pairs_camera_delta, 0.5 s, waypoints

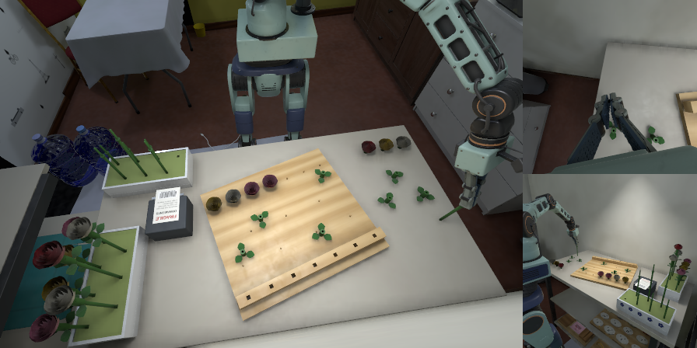R 548 69 644, 26 78 57, -85 46 -24, 4. Base. Camera 1524, -5 -53 -85

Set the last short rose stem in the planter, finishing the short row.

position x=-12 y=-14 z=-17 grip=-4 | base forward=+0 left=+0 turn_left=+0.0
